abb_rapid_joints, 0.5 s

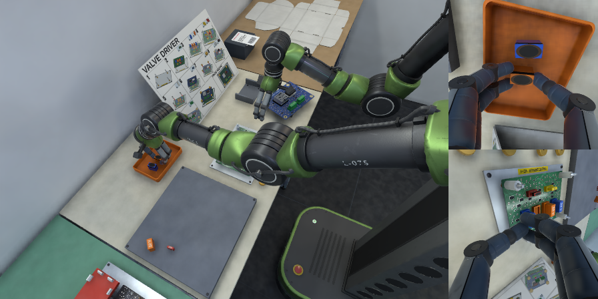R joints -3 7 104 0 -111 -86, 498 -107 71, 0 64 -77, 0 77 64, 0, tips 0 -2 142, 12 5 146, -12 4 146. L joints -5 42 41 -9 -44 -166, 762 172 10, 0 -1 -100, 100 8 -1, 22, tips 0 19 145, 12 -20 147, -12 -20 146. Torso joints 698. Base. Camera 283 507 766, 30 -50 -81, -88 -46 -5
T_ROB_R: MoveAbsJ [-3.4,6.8,104.0,0.0,-110.6,-86.3], vmax, fine, tool0;
T_ROB_R: g_MoveTo 0.0;
T_ROB_R: Set_thumb [0.0,-2.0,141.6];
T_ROB_R: Set_index [11.5,4.6,146.0];
T_ROB_R: Set_middle [-11.5,4.1,145.9];
T_ROB_L: MoveAbsJ [-5.0,41.5,41.5,-8.7,-43.9,-165.9], vmax, fine, tool0;
T_ROB_L: g_MoveTo 22.0;
T_ROB_L: Set_thumb [0.0,18.9,145.1];
T_ROB_L: Set_index [11.5,-20.4,146.5];
T_ROB_L: Set_middle [-11.5,-19.9,146.2];
Set_torso [698.3];
Set_base [0.0,0.0,0.0];

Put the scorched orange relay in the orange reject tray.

T_ROB_R: Set_thumb [0.0,-7.1,142.7];
T_ROB_R: Set_index [11.5,6.0,146.3];
T_ROB_R: Set_middle [-11.5,6.1,146.9];
T_ROB_L: MoveAbsJ [-5.0,41.5,41.3,-8.7,-43.7,-165.9], vmax, fine, tool0;
T_ROB_L: g_MoveTo 28.5;
T_ROB_L: Set_thumb [0.0,23.2,145.2];
T_ROB_L: Set_index [11.5,-24.1,146.6];
T_ROB_L: Set_middle [-11.5,-24.5,146.1];
Set_base [-0.1,0.2,0.0];
